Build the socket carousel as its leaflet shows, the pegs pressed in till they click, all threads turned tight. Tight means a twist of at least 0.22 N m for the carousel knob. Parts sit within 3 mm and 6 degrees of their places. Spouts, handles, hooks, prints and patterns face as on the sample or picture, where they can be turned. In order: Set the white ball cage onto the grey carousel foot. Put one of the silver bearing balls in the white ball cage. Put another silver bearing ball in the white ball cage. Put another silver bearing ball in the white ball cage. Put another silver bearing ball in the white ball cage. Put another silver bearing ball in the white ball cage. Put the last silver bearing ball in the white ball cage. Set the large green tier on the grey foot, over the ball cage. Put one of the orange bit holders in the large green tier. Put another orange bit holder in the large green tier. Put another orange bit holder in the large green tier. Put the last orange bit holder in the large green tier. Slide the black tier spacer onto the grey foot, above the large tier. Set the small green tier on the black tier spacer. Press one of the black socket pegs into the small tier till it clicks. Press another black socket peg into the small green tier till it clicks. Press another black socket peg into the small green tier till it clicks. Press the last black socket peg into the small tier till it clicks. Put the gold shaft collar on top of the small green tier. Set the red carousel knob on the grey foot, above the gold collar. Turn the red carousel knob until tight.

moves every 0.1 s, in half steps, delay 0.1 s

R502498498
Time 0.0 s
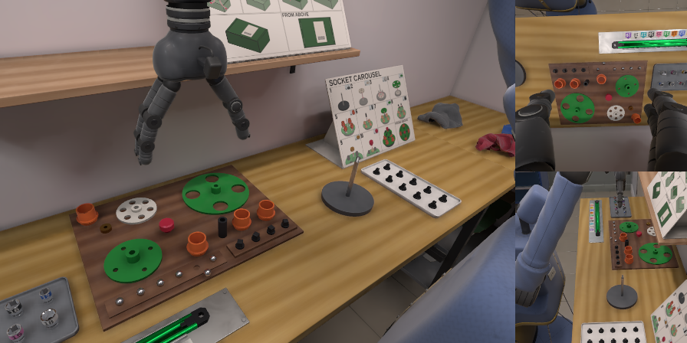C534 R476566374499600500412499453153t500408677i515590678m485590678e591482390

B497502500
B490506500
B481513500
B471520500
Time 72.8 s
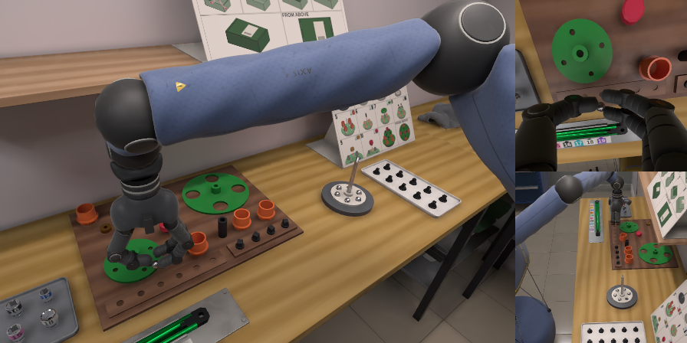C534 R460625361499600500594501535005t500484658i515509659m485514660e571520361

R590474560500508498500e579478541
R590476560500508498500e580462521
R590476562500510498500i500499500m500496498e581462514
R588474562500510498500t500503498
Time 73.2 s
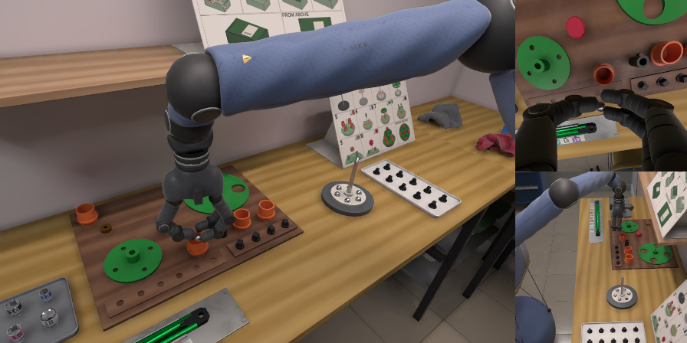C534 R479620374499600500596501529005t500485659i515508659m485515660e589513368

R588478562500510498500
R588478562502510498500
R588476560502510498500
R587476558500508500500
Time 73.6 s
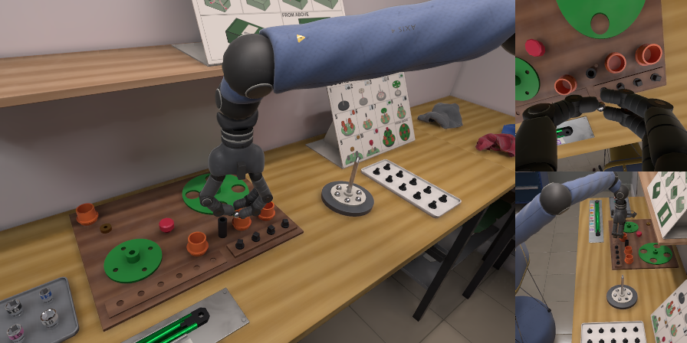C534 R498615388500600500598500522004t500485659i515508659m485515660e608510373

R588476560500510500500e577490515
R588476562500510498500
R586474560502510498500
R586478560502510498500
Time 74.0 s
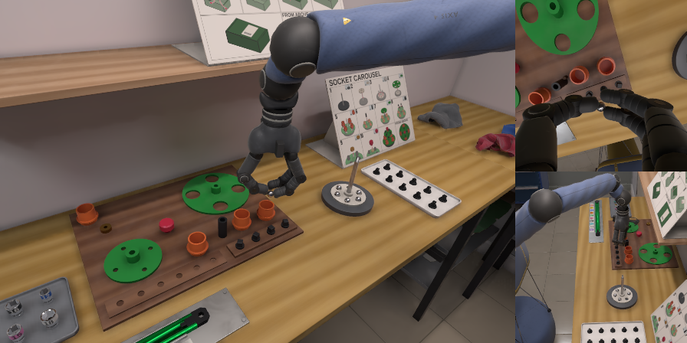C534 R517611401499600500599501515004t500485659i515508659m485515660e625508376

R588476560500510498500
R588476560500510498500
R588476562502510498500e563496499
R588476562502510498500e560494495
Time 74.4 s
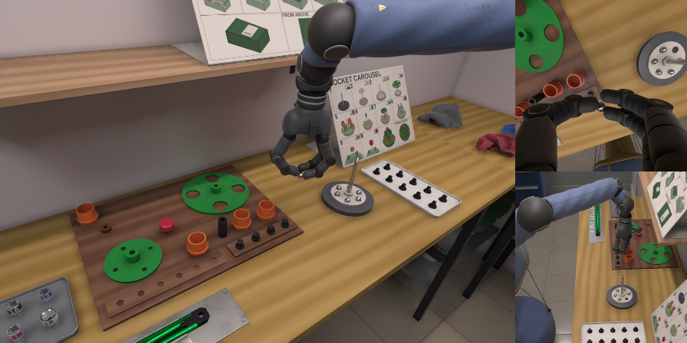C534 R536606415500600499600500507004t500485659i515508659m485515660e641507377

R585474558500510500500e556496498
R588476560500510498500
R588476562502510498500e547498493
R588476562502508498500e539482476
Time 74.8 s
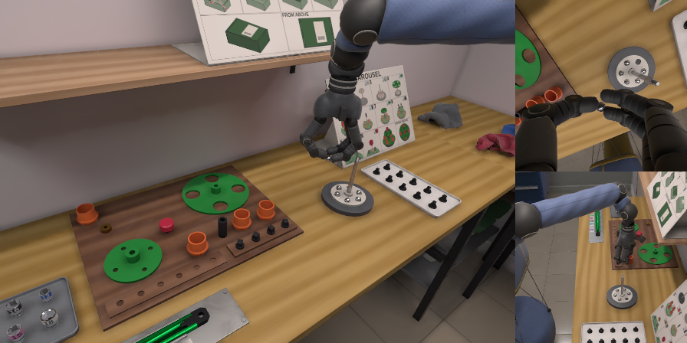C534 R555602428499600499600501500004t500485659i515508659m485515660e653506376

R588478560502508498500e535480477
R585490558502508500500e535496493
R577514555502508500500
R554554538502508498500
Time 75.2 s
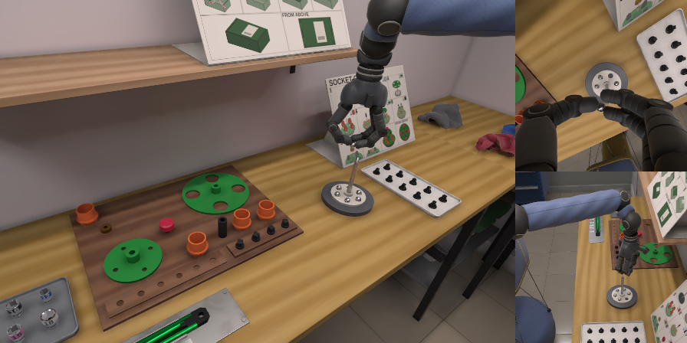C534 R574601441499600499600501494004t500485659i515508659m485515660e662505373

R525586517502508498500e529556546
R506606501
R499604496500502500500
R499592494
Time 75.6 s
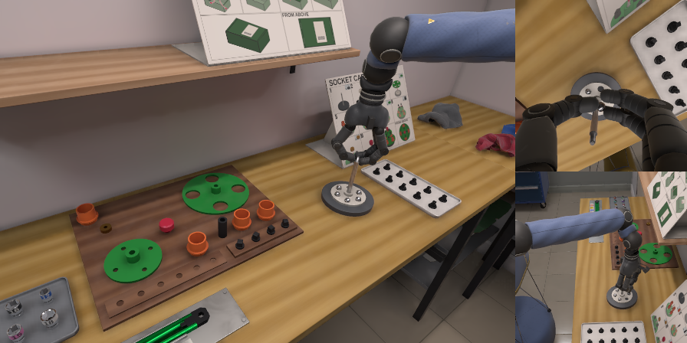C534 R577622443500600499600500491004t500485659i515508659m485515660e667516382

R499570496
R499540496
hold
hold
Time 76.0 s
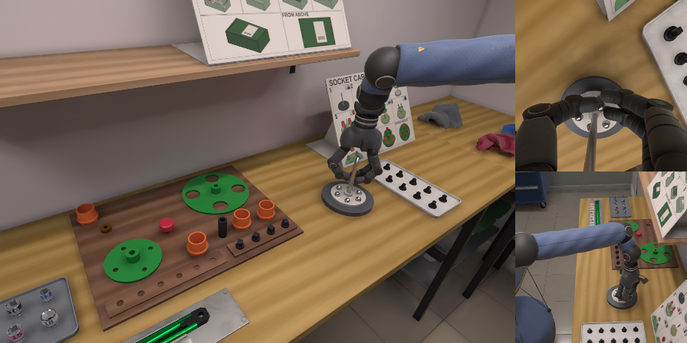C534 R577632443500600499600500490004t500485659i515508659m485515660e669522386

hold
R498510498
R498522498502502500500
R498524498
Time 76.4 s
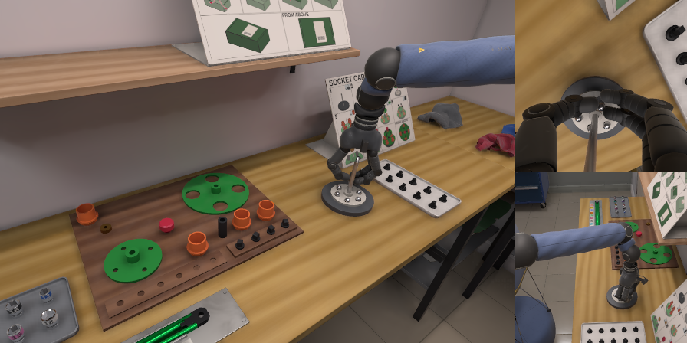C534 R577635443500600500599500490004t500485659i515508659m485515660e669523387

R499516496e497508507
R499508496
hold
hold
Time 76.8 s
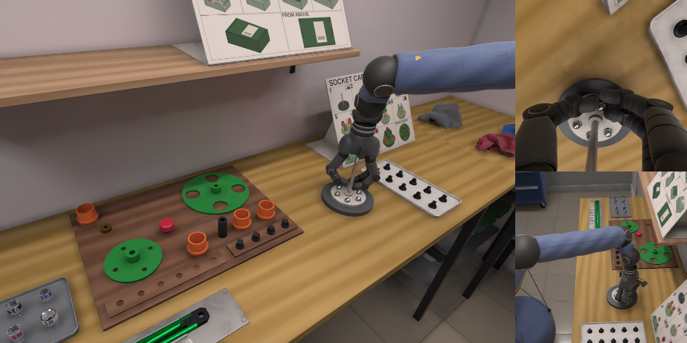C534 R577637443500600500599500490004t500485659i515508659m485515660e668523387

hold
R500496498t500502499m500498499
R500494498t500500499m500499500
Rt500498500i500502500m500502500
R500492498t500497500i500503500m500503500
R500488498t500496500i500505500m500505500
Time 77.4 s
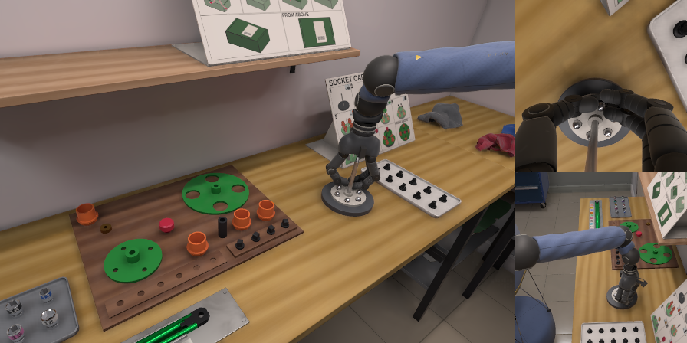C534 R577637443500600500599500490006t500484658i515508659m485515661e669523387

R498478498t500492500i500513501m500508500
R498460498t500494500m500505500
R500440498500504500500
R499420496500510500500
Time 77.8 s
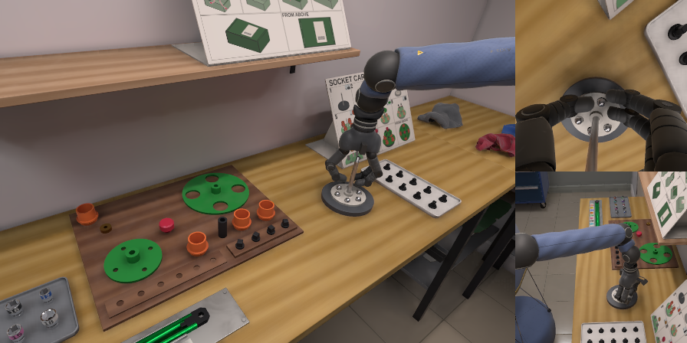C534 R577631443500600500599500489022t500476659i515520660m485522661e669520385

R500408498500516500500e488466475
R498400498500520500500i500501500e484460472
R495400497500522498500
R485404492500522498500
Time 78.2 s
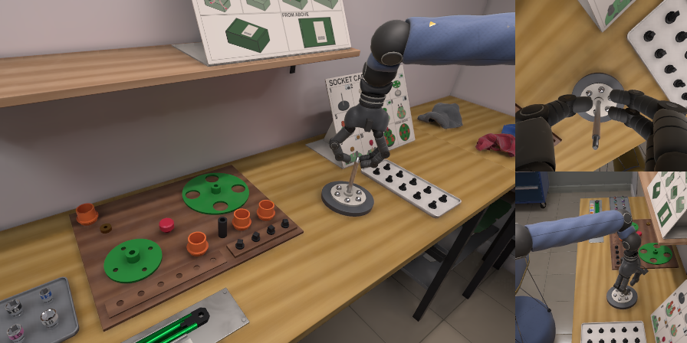C534 R577612443499600500597501477024t500476659i515522660m485522661e667512378

R469414484500522498500e457456468
R445440472500522500500e443456468
R426468462500520500500e439474483
R421490459500514498500
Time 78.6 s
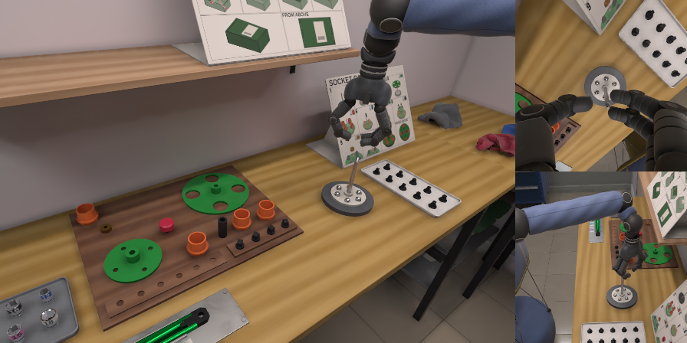C534 R568597439499600500592501462024t500476659i515522660m485522661e657503372

R428498464500508500500
R456498476500504500500
hold
R499496496
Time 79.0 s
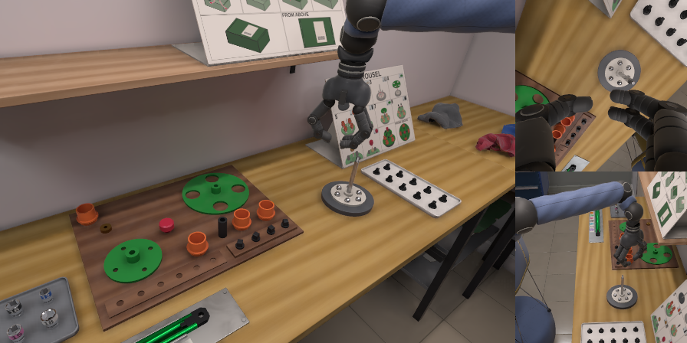C534 R556597434500600500590500457024t500476659i515522660m485522661e650503372

hold
Rm500501500
Rt500492508i500508508m500508507
Rt500474517i500529518m500529517
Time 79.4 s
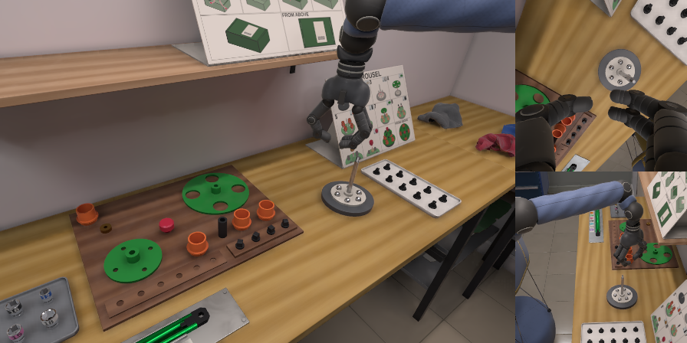C534 R556597434500600500590500457028t500474660i515524662m485524662e650503373

Rt500449520i500546519m500546519
Rt500444510i500553510m500553510
Rt500462502
Rt500479496i500521498m500521498
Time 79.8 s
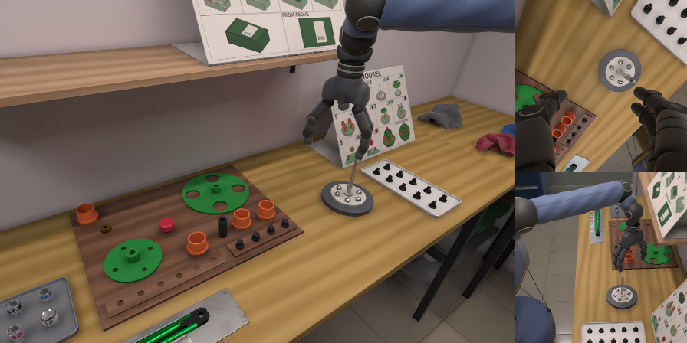C534 R556597434500600500590500457141t500416679i515579680m485579680e650503373

Ri500511498m500511498
hold
Rt500504499i500497499m500497499
Rt500512500i500489500m500488500
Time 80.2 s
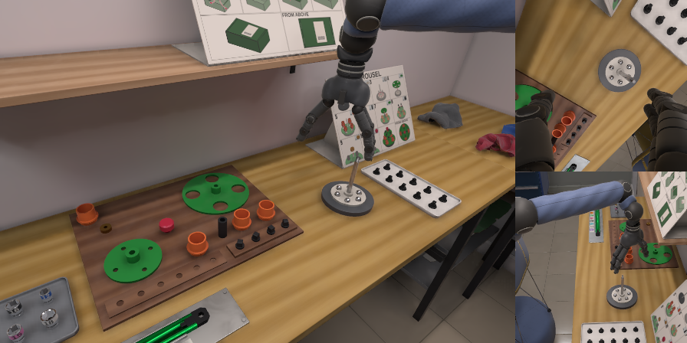C534 R556597434500600500590500457153t500410677i515589678m485589678e650503373

Rt500513500i500489500
Rt500511500i500489500m500489500
Rt500507500i500489500m500489500
Rt500506500i500490500m500489500
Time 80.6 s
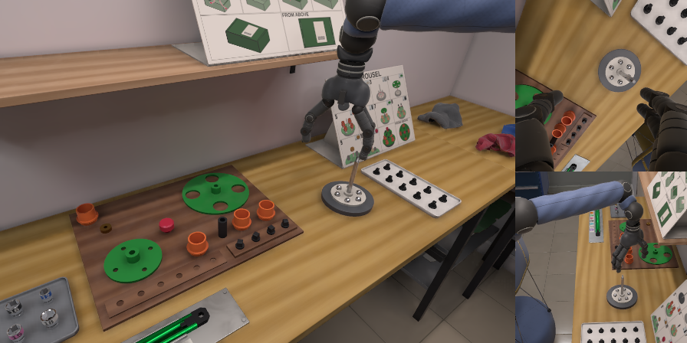C534 R556597434500600500590500457127t500425677i515573679m485573678e650503373

Rt500505500i500490500m500489500
Rt500506500i500489500m500489500
Rt500507500i500489500m500489500
Rt500508500i500489500m500489500
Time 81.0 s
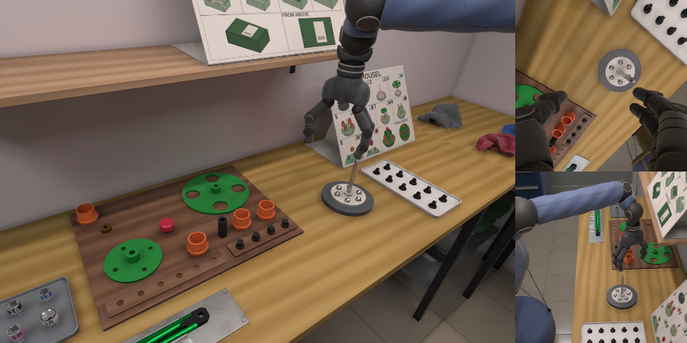C534 R556597434500600500590500457106t500432677i515560679m485560678e650503373

Rt500509500i500489500m500489500
Rt500509500i500489500m500489500
Rt500509500i500489500m500488500
Rt500509500i500488500m500488500
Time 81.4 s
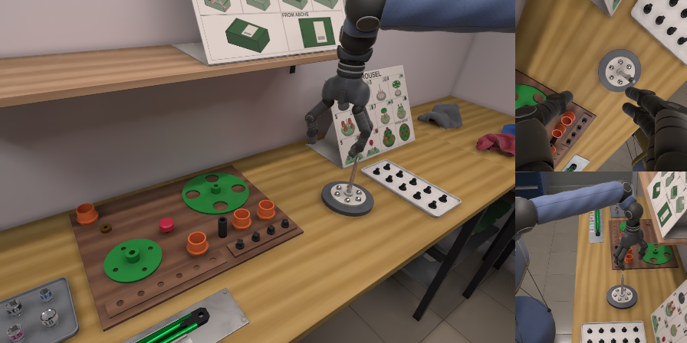C534 R556597434500600500590500457083t500442677i515548679m485546678e650503373

Rt500509500i500488500m500488500
Rt500510500i500488500m500489500
Rt500511500i500494500m500494500
Rt500512500i500494500m500495500
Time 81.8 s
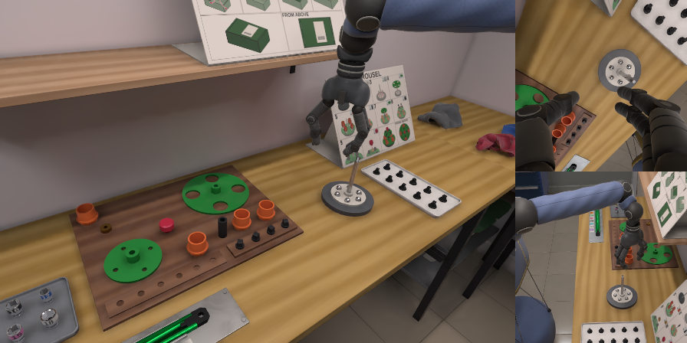C534 R556597434500600500590500457058t500454677i515535679m485534678e650503373

Rt500512500
Rt500502499i500496499m500497499
Rt500504499i500495499m500496499
Ri500499500m500499500
Rt500506500i500498500m500498500
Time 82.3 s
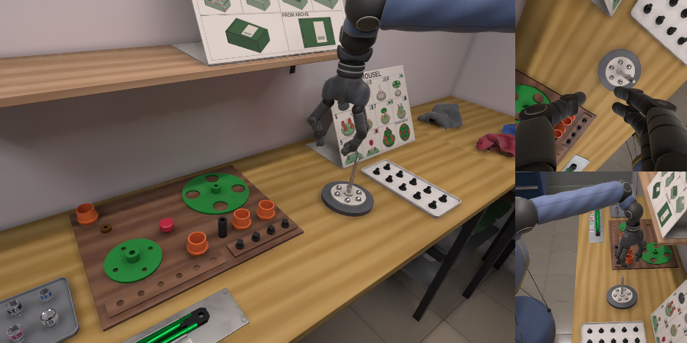C534 R556597434500600500590500457044t500463676i515529678m485530678e650503373

Rt500506499i500498499m500498499
Rt500500501i500501500m500501500
Rt500500501i500503500m500503500
Rt500499501m500503501
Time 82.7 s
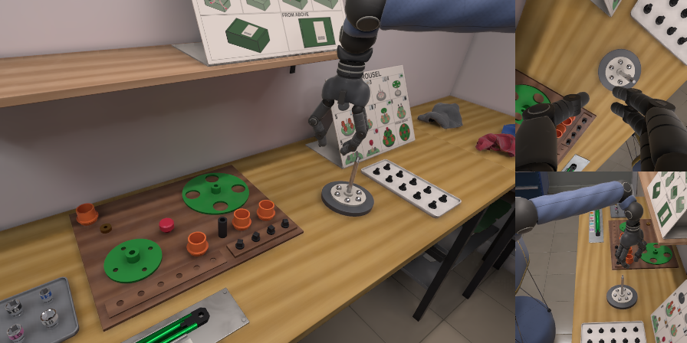C534 R556597434500600500590500457041t500467677i515530678m485530678e650503373

hold
hold
R479502479496520501500
R456506462492538503500e479508509
R442510452488550504500e479508509
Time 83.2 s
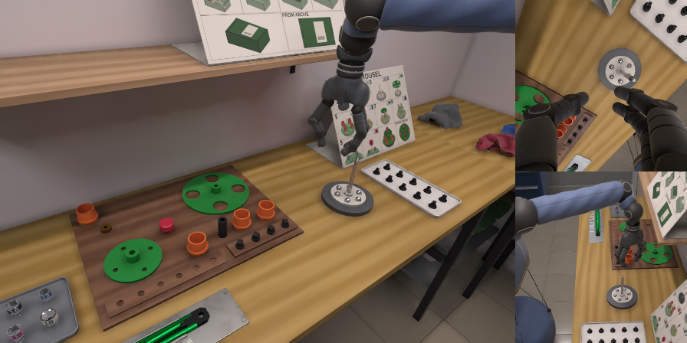C534 R553597431499600498586500448042t500467677i515532678m485532678e648504374

R442510448487558506500e493522521
R444512448487562508500
R445512454489562510500
R444512460490562512500
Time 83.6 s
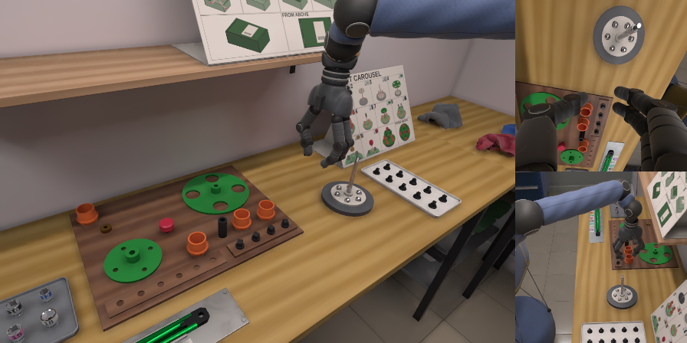C534 R541600421492599491557497418042t500467677i515532678m485532678e648510379

R442512460490560512500
R442512466490560514500
R439514471492560515500e522554539
R440516479494562517500e517550536
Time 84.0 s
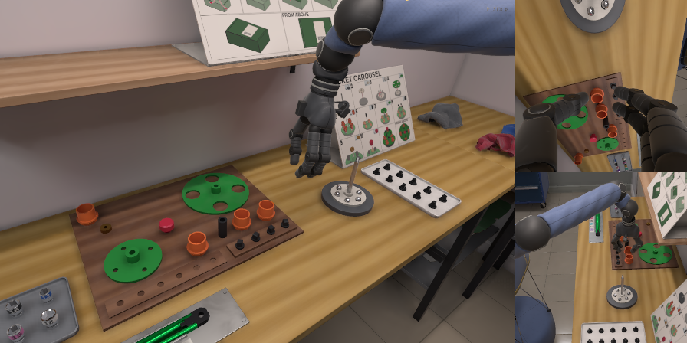C534 R529603414480597491516494402042t500467677i515532678m485531678e652520387

R437516483496562517500
R436516491498560516500
R435518499500560516500
R434518506502560516500e479530521
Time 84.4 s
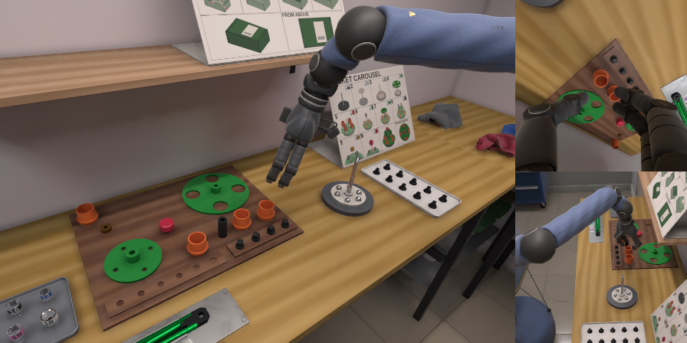C534 R515607412467594501473491404042t500467677i515532678m485531678e651528393

R433520514503562518500e468522515
R433520522505562518500
R433524526508560515500
R436526530510554513500
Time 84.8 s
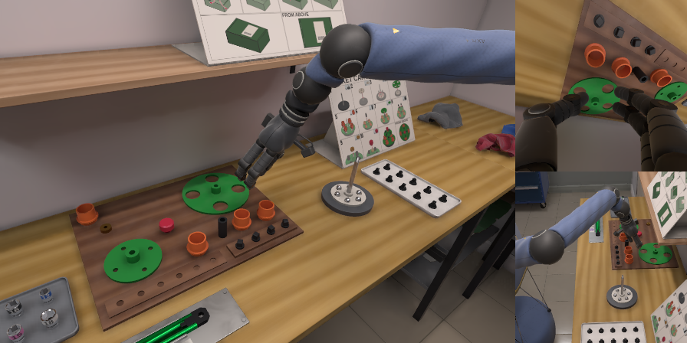C534 R501612416461590519435487425042t500467677i515532678m485531678e641532395

R436526532510548511500
R432532544505530505500e420518504
R429538553e424526505
R439538555e441532509
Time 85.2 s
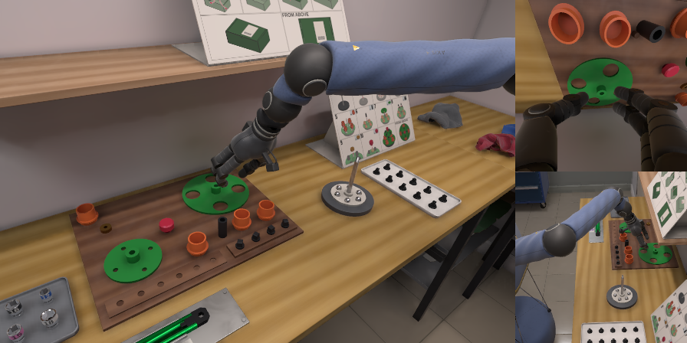C534 R487618425464587532417486446042t500467677i515532678m485531678e624535396

R456532547e459532508
R478516528
R493504509504500501500
hold
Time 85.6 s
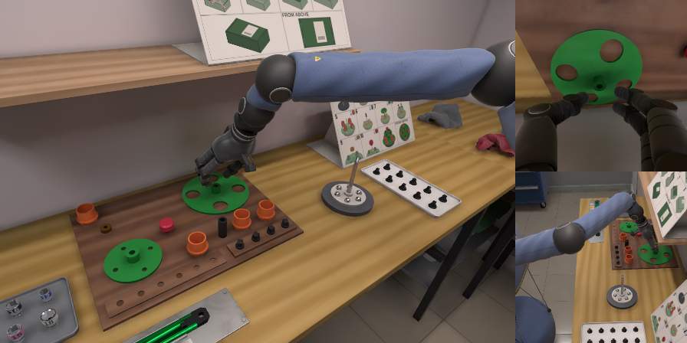C534 R479624434464587533417486446042t500467677i515532678m485531678e618538396

hold
R496522503t500505500i500496500m500495500
R495542505t500506500
R495542505t500506500i500496500m500495500
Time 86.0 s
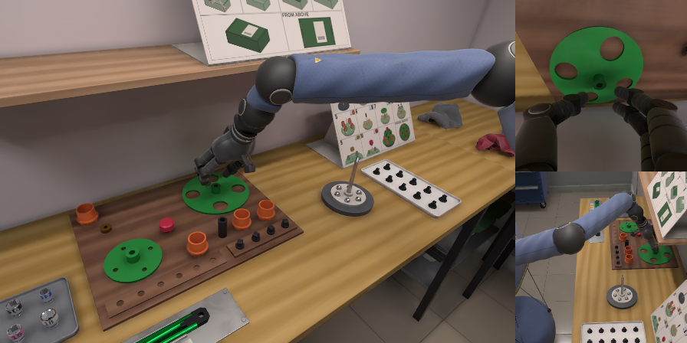C534 R479627434463587534417486446038t500469677i515530678m485529678e617541398

R496524503t500506500i500496500m500495500
R498510498t500506500i500496500m500495500
Rt500506500i500496500m500495500
R500500498t500506500i500496500m500495500
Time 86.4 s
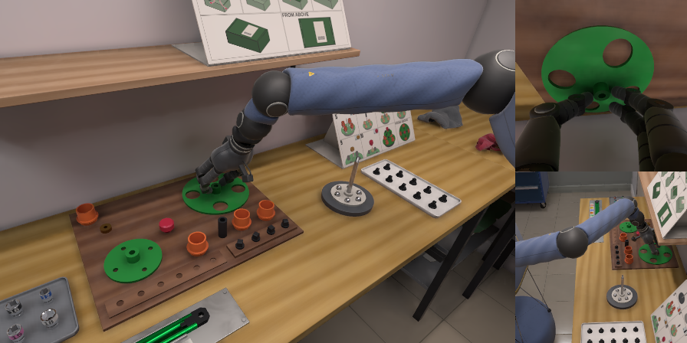C534 R478633435463587534417486446025t500477677i515525678m485523678e617543399

Rt500500499i500496501m500495500
Ri500501500m500495500
Rm500494500
Ri500501499m500494500
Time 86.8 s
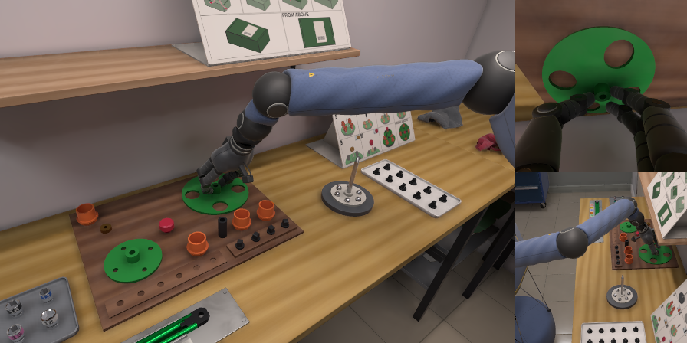C534 R478633435463587534417486446021t500477676i515524678m485518678e617544399

Rm500494500
Rt500499501m500494500
Rm500494499
Rt500500501m500499499
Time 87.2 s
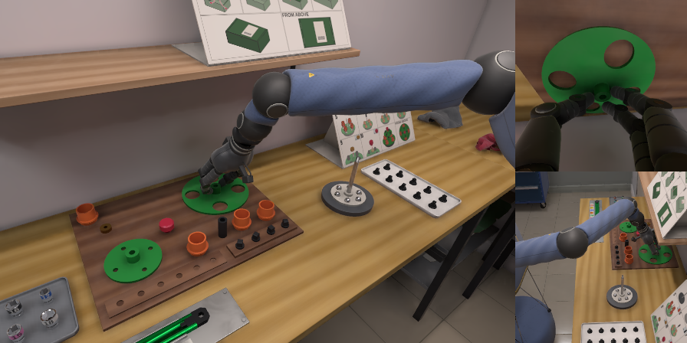C534 R478633435463587534417486446019t500477677i515525678m485511678e617544399

Rt500510497i500492498m500494497
Rt500519492i500485495m500488494
Rt500524489i500481494m500483492
Rt500521490m500487494
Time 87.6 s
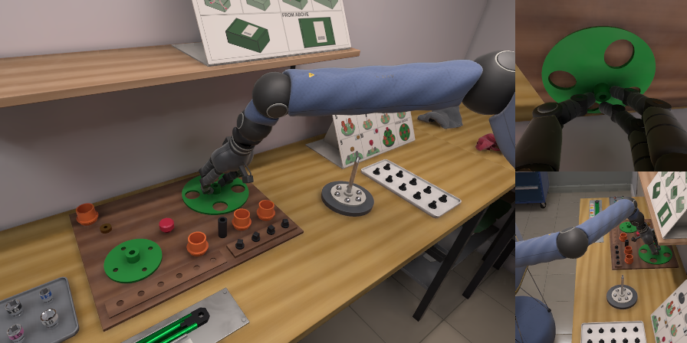C534 R479633435463587534417486446009t500481675i515524677m485502674e617544399

Ri500480493m500493497
Ri500478493
Rt500519492
hold
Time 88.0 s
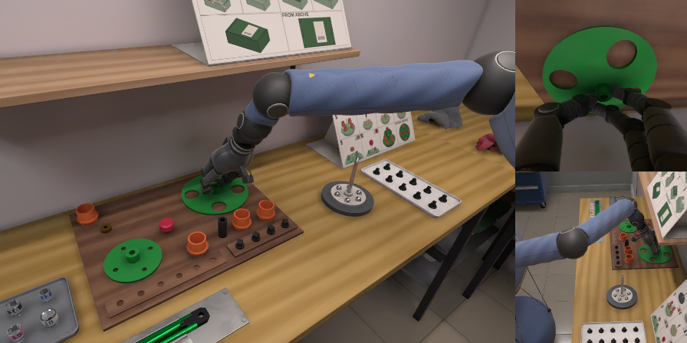C534 R478633435463587534417486446005t500483675i515524678m485495671e617544399

R497494496
hold
hold
Ri500477492m500496499
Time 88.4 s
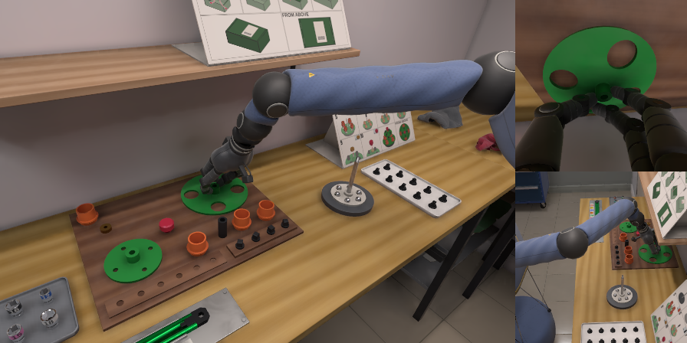C534 R478633435463587534417486446005t500483675i515524678m485495671e617544399

hold
R500492498
R500484498
R510470497e510488497
R528456496t500519491i500476491e528478496
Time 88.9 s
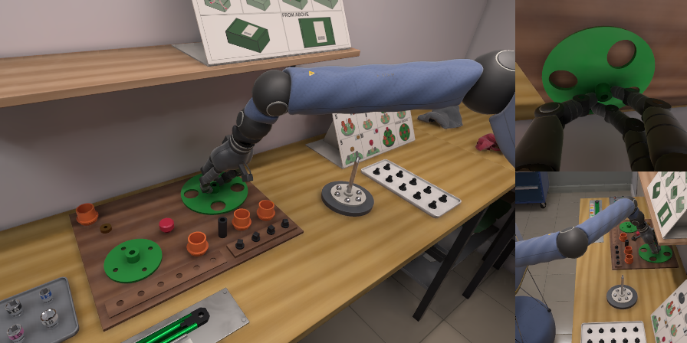C534 R479631435463587534417486446004t500483675i515525678m485495672e618542398

R554442498500506500500e548472495
R576434497498514500500e562470493
R589434497496522501500e566470492
R590436497496526501500e565470490
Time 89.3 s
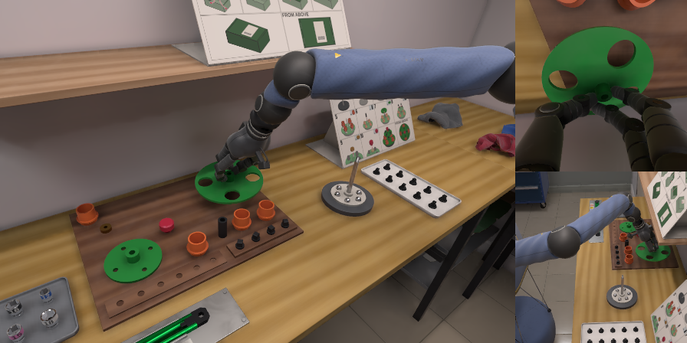C534 R494619435465587536413485453004t500484675i515525678m485495672e631535396

R592438496496526501500e565470488
R594440496496526501500e564468482
R595440498496528501500e562446467
R595440498496528499500t500518492i500474490m500495497e559446463
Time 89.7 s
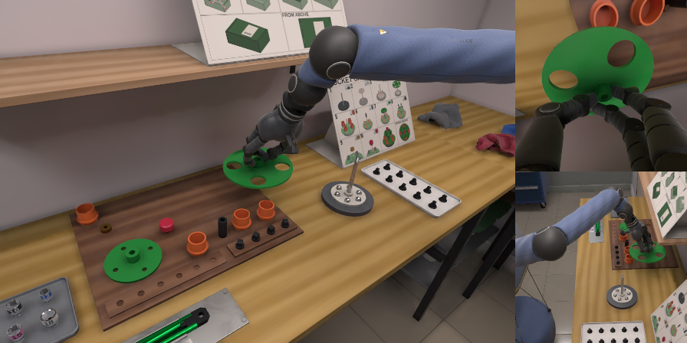C534 R514607435471587540406482471004t500484675i515525678m485495672e646526392

R594438496496526499500e561446459
R597444498496524501500e564448456
R590452497498520500500e566464466
R578466497e559482477
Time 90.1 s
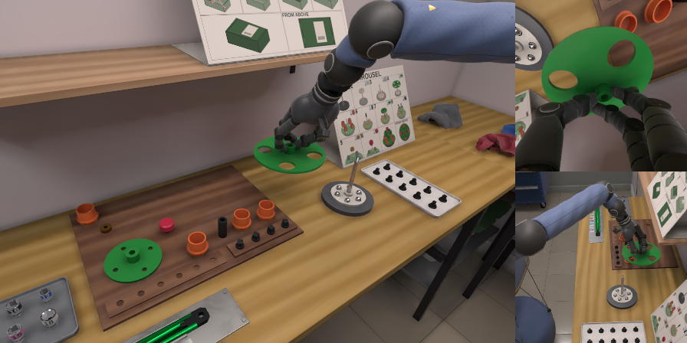C534 R534596434477588542403480488004t500483675i515525678m485494672e660516383

R552482498498504498500e542488482
R522490497e517492489
hold
hold
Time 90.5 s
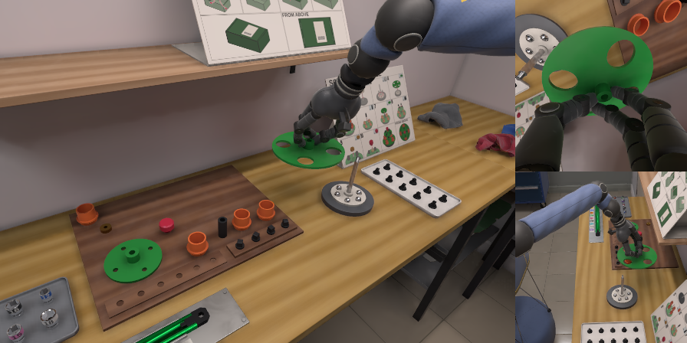C534 R541594434478588542402481490004t500483675i515524678m485494672e665514380

R500496498
hold
hold
hold
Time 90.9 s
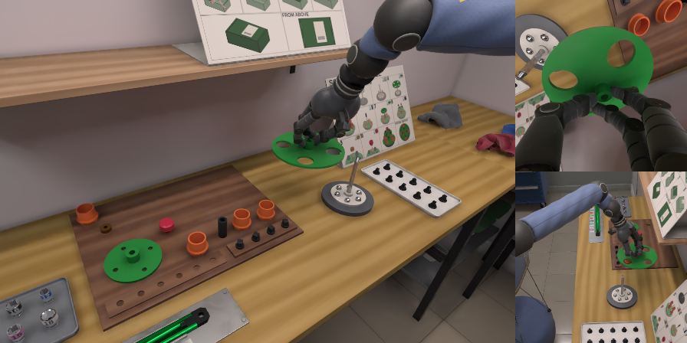C534 R541594434479588542402481490004t500483675i515524678m485494672e666514380

R500496498
hold
hold
hold
R521496495
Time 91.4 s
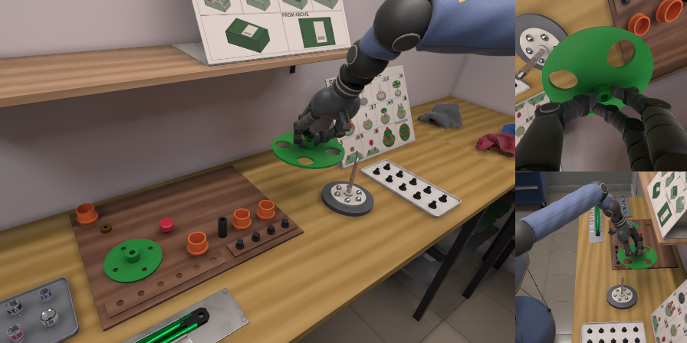C534 R541594435479588542402481490004t500483675i515524678m485494672e666514380

R546496495500500502500
R570496496
R580496496501500504500e586522493
R589498497t500517493i500474489m500496498e595526488
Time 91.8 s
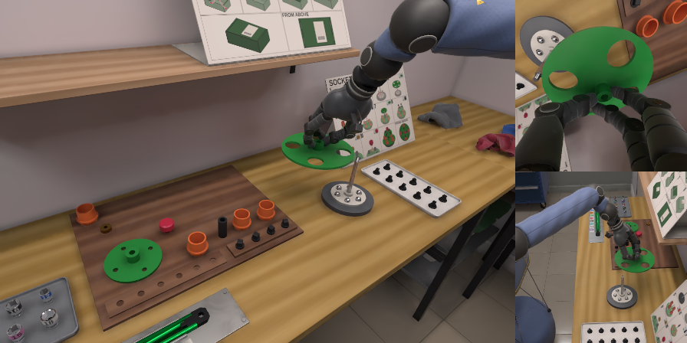C534 R552595434477588542403480490004t500483675i515524678m485494672e680517379

R590498497500500502500e593530486
R580498496e581532488
R568496496e565526488
R548496497e545520491
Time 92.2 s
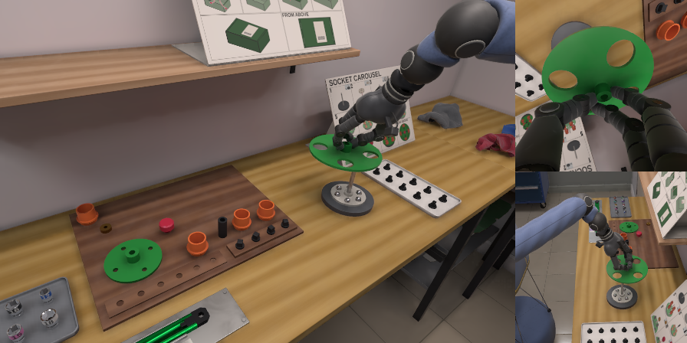C534 R570595434476587543403478489004t500483676i515524678m485494672e697523376

R534498497e532516495
R516508498e516514502
R504520497e507516507
R499524496e503516510
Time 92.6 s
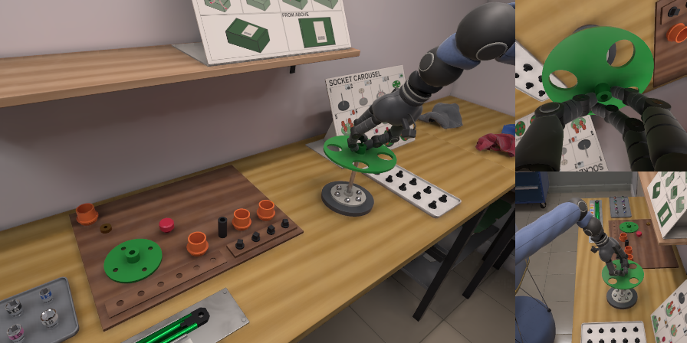C534 R576597434476587543403478490004t500483676i515524678m485494672e701525376

R499520496e505514509
R499512496e505512507
R499508496e505510505
R499502496
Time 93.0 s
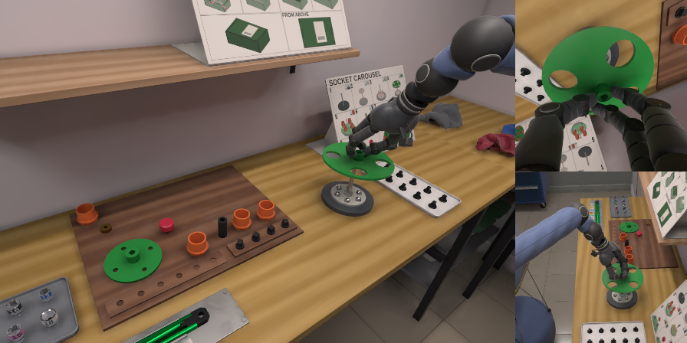C534 R576602434476587543403479490004t500483676i515524678m485494672e702527377

hold
hold
hold
hold
